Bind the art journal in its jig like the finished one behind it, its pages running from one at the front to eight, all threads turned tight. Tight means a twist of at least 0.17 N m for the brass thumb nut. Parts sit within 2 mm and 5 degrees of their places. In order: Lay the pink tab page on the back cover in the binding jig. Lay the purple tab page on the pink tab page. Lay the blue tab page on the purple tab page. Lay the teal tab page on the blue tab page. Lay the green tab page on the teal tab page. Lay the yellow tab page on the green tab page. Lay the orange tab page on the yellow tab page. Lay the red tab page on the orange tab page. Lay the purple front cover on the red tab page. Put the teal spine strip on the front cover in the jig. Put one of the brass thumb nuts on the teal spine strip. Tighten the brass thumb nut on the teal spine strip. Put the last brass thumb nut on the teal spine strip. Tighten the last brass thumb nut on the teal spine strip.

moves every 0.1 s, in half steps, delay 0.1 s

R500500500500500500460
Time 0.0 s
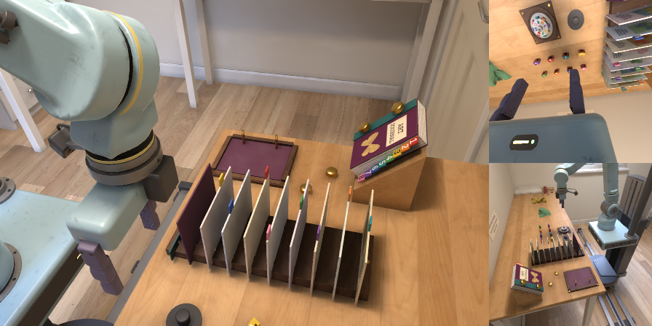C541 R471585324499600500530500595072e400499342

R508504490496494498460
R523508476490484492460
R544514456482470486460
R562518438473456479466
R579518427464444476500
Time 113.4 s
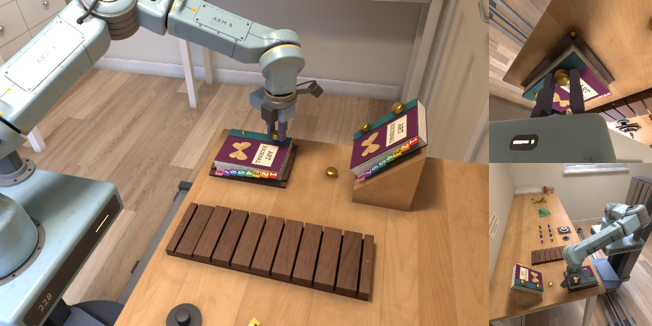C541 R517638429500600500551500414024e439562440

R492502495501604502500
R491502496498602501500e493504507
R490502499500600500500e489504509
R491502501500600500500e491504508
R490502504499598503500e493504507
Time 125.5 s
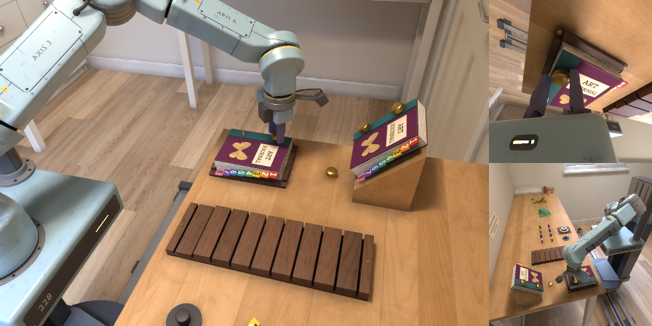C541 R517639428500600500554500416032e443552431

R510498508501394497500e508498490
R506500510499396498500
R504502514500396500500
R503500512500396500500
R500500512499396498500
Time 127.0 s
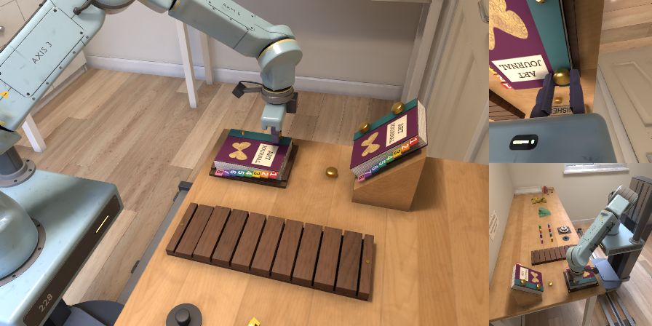C541 R516639434500600500524500597024e447545422

hold
R500498500500504500500
R502498499500524500500
R506500499500548500500
R507500496501574502500
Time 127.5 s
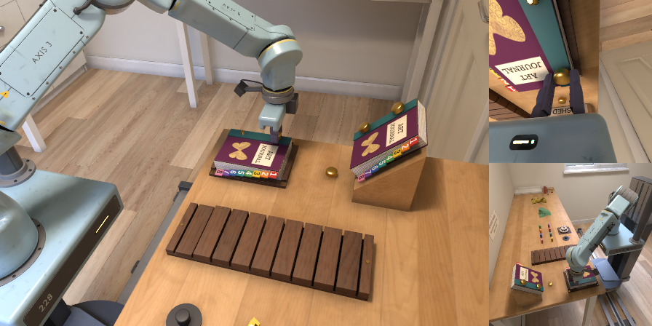C541 R516639434500600500542500591024e447546423

R507500493501594502500e494516520
R506500491500602500500
R505500492500604500500
R504500491501606502500
R503500489501606502500
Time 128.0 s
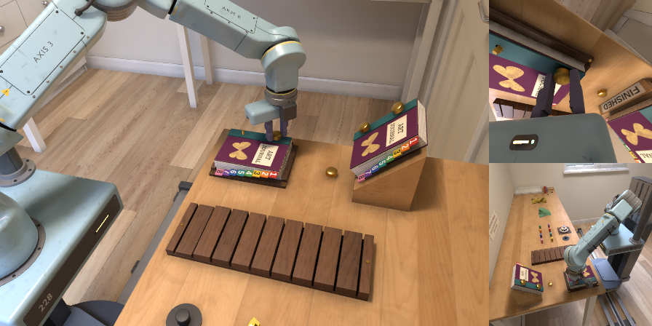C541 R518639432500600500598500518024e445550427

R501500490501604502500
R498500489501604502500
R495500492501604502500
R495500492501606502500
R493500493501604502500e490514518
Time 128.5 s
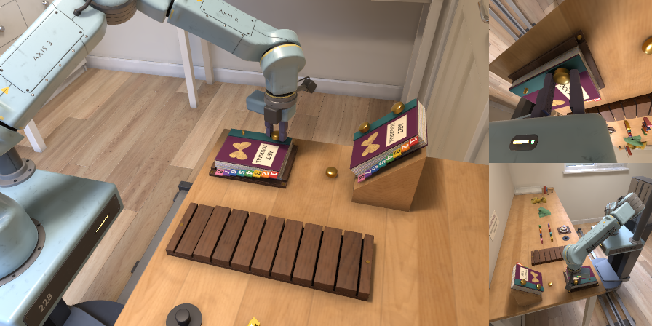C541 R517639429500600500568500427024e443552431

R492500495501604502500e488516522
R491500496501604502500e487512517
R492502498501602502500
R491502501500600500500
R492502503500600500500
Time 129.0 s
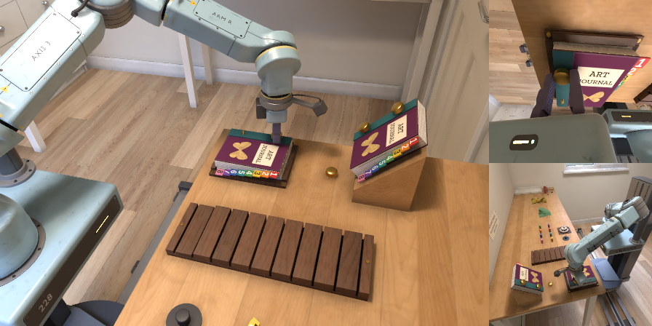C541 R514639429500600500478500402024e440555435

R492502503500600500500
R493502504500600500500
R494502506500598500500
R497502507501596502500
R497502507501594502500
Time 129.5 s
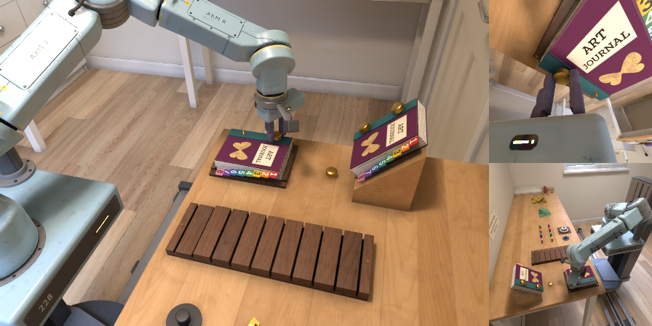C541 R512639430500600500409500460024e437556438

R498502508498596501500e494514513
R500502507498596501500
R501502509501596502500
R503502508501594502500
R504502507499596503500e501518509
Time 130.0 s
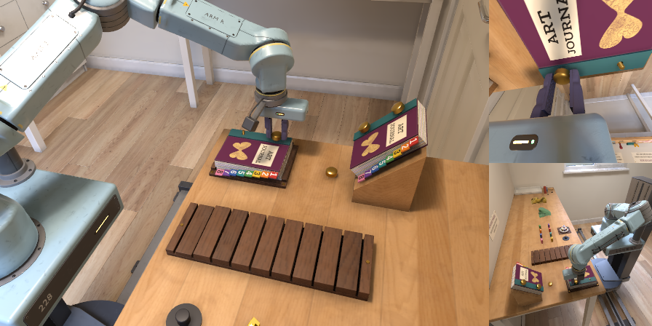C541 R513639433501600500412501547024e436558440

R503502505499586503500e502522511
R505502504501570502500
R503502501501544502500
R500502500
hold
